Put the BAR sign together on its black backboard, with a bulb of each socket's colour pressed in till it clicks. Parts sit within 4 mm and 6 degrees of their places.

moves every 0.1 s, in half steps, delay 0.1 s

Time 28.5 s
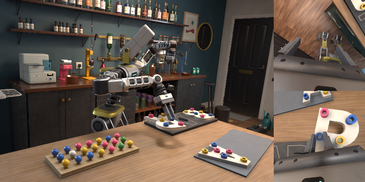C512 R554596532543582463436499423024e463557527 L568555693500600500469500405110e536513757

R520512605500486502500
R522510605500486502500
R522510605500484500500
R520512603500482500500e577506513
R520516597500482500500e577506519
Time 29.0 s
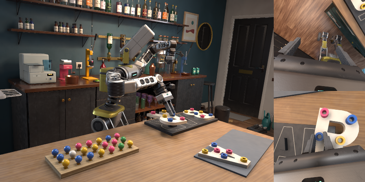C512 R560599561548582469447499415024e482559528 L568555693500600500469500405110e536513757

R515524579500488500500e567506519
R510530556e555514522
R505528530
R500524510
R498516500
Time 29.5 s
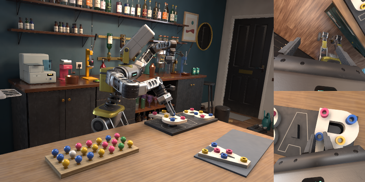C512 R563606579550582473455499411024e497562532 L569555693500600500469500405110e536512757

hold
hold
hold
R500502498
R500508498
R500512500
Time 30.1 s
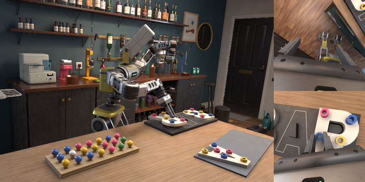C512 R563608579550582474455499411024e497563532 L568555693500600500469500405110e536513757

R500514500
R500516500
R500516500
R500514500
R500512500
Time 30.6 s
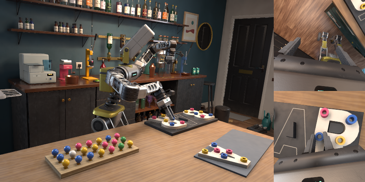C512 R563612579550582474455499411024e497565533 L568555693500600500469500405110e536513757

hold
hold
R502500500500500500500
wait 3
R500500500
hold
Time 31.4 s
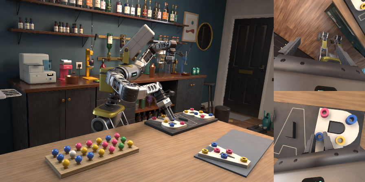C512 R563613579551582474455500411024e497566532 L568555693500600500469500405110e536513757

hold
hold
R500500500500500500518
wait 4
R500492500
R500476500500498502500
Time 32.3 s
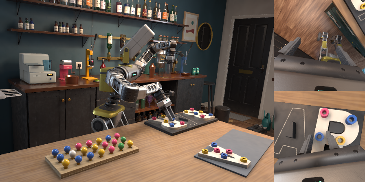C512 R563613579551582474455500411042e497566532 L568555693500600500469500405110e536513757

R505462484
R516456457
R527464431498498498500
R535476411498496494500
R538490398498494492500
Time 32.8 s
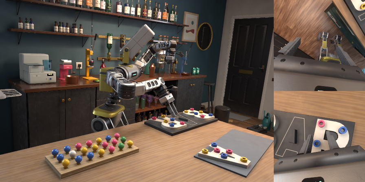C512 R567604571551582474456499410042e491561530 L568555693500600500469500405110e536513757

R540496396498494492500
R540498396498496494500
R540498396498496494500
R540500396498496494500e484494497
R538500396498496494500
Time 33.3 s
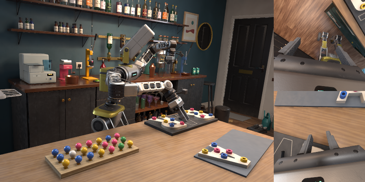C512 R577602543557578475460500408042e480561527 L568555693500600500469500405110e536513757

R540498398498496494500
R540498398498496494500
R540500398498496494500
R540500398498494494500
R540500398496494494500
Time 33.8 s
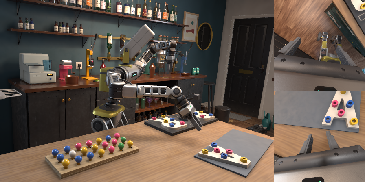C512 R588602514562575476464501407042e482561528 L568555693500600500469500405110e536513757

R540500400496494492500
R537504413498496494500
R531510425498498496500
R524516449
R513520475
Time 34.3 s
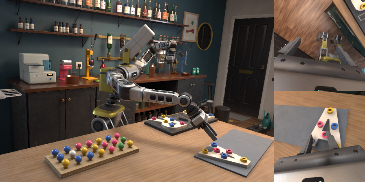C512 R598603489567571477468500405042e496563532 L568555693500600500469500405110e536513757

R506516494
hold
hold
R500502502
hold
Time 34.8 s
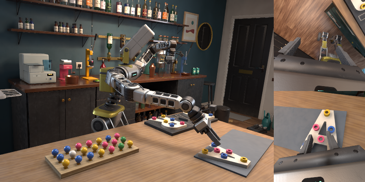C512 R599606485567571477468500405042e500565534 L568555693500600500469500405110e536513757

R500504500
R500514500
R500524502
R500532502
R500534500
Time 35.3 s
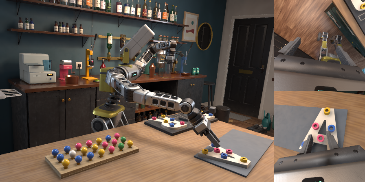C512 R599609485567571477468500405042e500566534 L568555693500600500469500405110e536513757

R500528500
R500516502
R500508502
hold
hold
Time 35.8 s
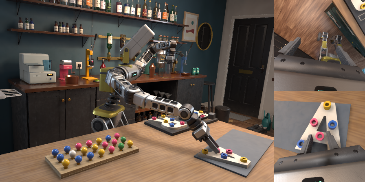C512 R599615485567571477468500405042e501569535 L568555693500600500469500405110e536513757

R500500500500500500470
hold
hold
hold
R500496500
R500488500
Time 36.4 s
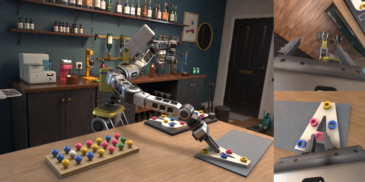C512 R599615485567571477468500405023e501569535 L568555693500600500469500405110e536513757

R500472500
R500452502
R498438512
R492444542
R485460575500502500500
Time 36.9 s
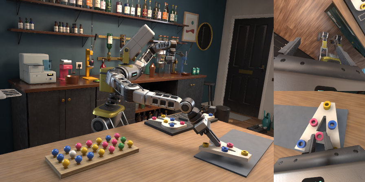C512 R599606487567571477468500405023e499565533 L569555693500600500469500405110e536513757

R482478595e443482480
R482490603500504498500e451486486
R480500605e466490489
R480502607502504500500
R480498607
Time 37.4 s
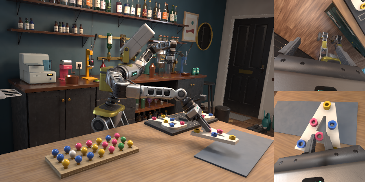C512 R594601511566571475465499406023e486560529 L568555693500600500469500405110e537512757

R480498605500502500500
R480500605500502500500
R482500607500504500500
R482498607
R480498605500502500500e532500509
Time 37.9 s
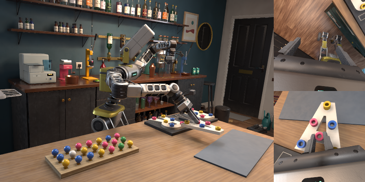C512 R589601540565571473462500408023e486561528 L568555693500600500469500405110e537512757

R480500605502504500500e538498511
R482500605
R480500605500502500500
R480500605500504500500
R480500605
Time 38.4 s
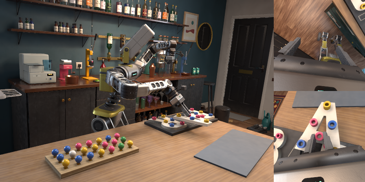C512 R583600568564571471459500409023e497562532 L568555693500600500469500405110e537512757

R482500605500502500500e578504547
R480502603500504500500e580502555
R482504597500504500500e576506563
R485514581e560494552
R488524558e544482542
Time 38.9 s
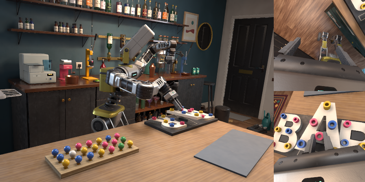C512 R578601596563571469456500410023e518564546 L568555693500600500469500405110e536513757

R493526530e525482527
R498524510e508490508
R500514500e502496504
hold
hold
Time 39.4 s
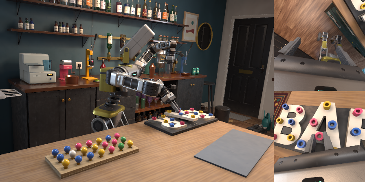C512 R576607604563571469455500410023e524561552 L568555693500600500469500405110e537513757

hold
R500506500
R500514500498500498500
R500516500
R500514502
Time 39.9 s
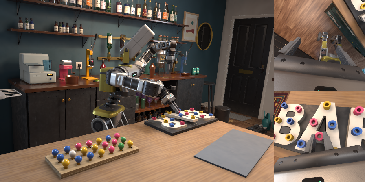C512 R576609604563571468456500410023e524562552 L568555693500600500469500405110e536513757

R500514500
R500516500
R500514500
R500512500
hold
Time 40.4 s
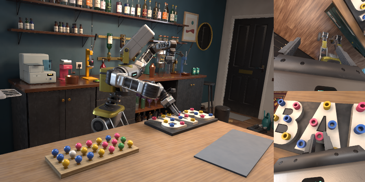C512 R576613604564570468455500410024e525565552 L568555693500600500469500405110e536513757

R498506500
hold
hold
R500500500500500500500
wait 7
R500500500500500500513
hold
hold
hold
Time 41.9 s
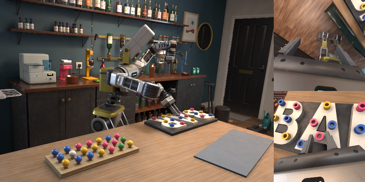C512 R576613604564570468455500410036e524565552 L568555693500600500469500405110e536513757

hold
R500492500
R500478500500500502500
R495462484
R491454462502502502500
R486462435504508504500
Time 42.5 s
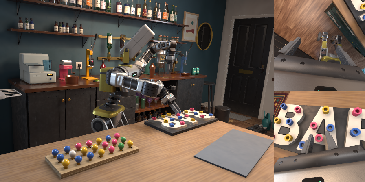C512 R576607602563571468455500411036e524562551 L569555693500600500469500405110e536513757

R479478411504518506500
R474492399504522508500
R472498397504522508500e424490447
R470502397504520508500e420490453
R466502397504520506500e416494459
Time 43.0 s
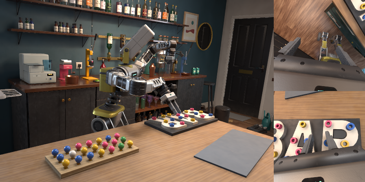C512 R570603577553576462441500419036e507558537 L568555693500600500469500405110e536513757

R458502400504522506500e415492463
R452502402506522508500
R448500406506520508500
R442502408506522506500
R437502414506522506500
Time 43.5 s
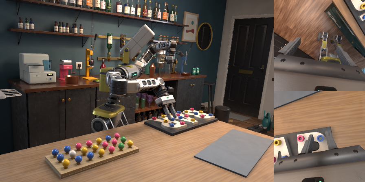C512 R557603550540581457427500432036e482557528 L568555693500600500469500405110e536513757

R433500416506522506500
R427502423506522506500
R421502427508522506500
R417500431508522506500
R414500437506522504500
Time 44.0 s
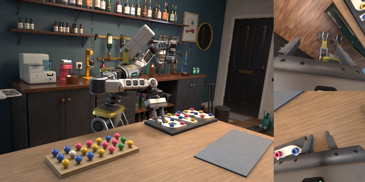C512 R537603529527586456414501449036e457557527 L568555693500600500469500405110e536513757

R410502443506520504500
R406502448508520504500
R402502452508520504500e415504537
R400500458508520504500e421506541
R401500464508520504500e430506549
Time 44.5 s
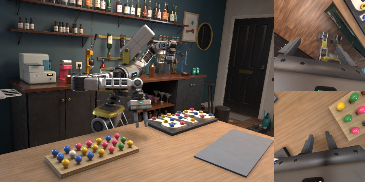C512 R511604514516590459406501466036e433557535 L568555693500600500469500405110e536513757

R403502468508520504500e432504549
R411504471508518504500e446504544
R425502477506516502500e459500538
R447502482502510502500e469502529
R465506487500504502500
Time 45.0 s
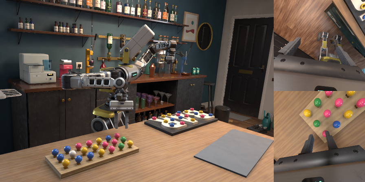C512 R488604506507593463402501482036e416558548 L568555693500600500469500405110e536513757

R482504493
R494502498
hold
hold
R500502500
R500514500
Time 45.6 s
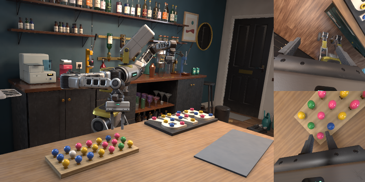C512 R485605505506593463401500483036e414558550 L568555693500600500469500405110e536513757

R500528500
R500538502
R500540502
R500532502
R500522502
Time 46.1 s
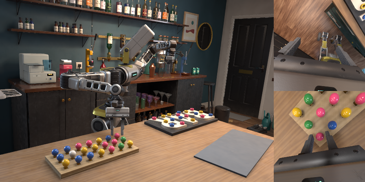C512 R485613505506593463401500483036e414557550 L568555693500600500469500405110e536513757

R500512502
hold
hold
R500498500502502500479
hold
R500500498500500500500
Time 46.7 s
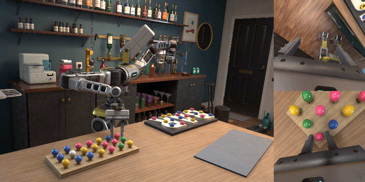C512 R485615506506593463401500484025e414557550 L568555693500600500469500405110e536513757

hold
R500498500
R500484500
R502468500e496504502
R504446502e498508500
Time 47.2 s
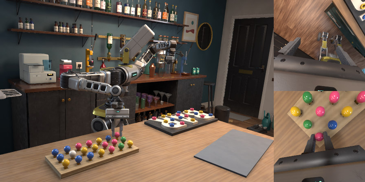C512 R485613505506593463401500483025e414557550 L568555693500600500469500405110e536513757

R508428506500498500500e502504496
R527428521500492500500e515498483
R549440538500484500500e531498471
R570462551500474500500e537500465
R582482559500466500500e546496458
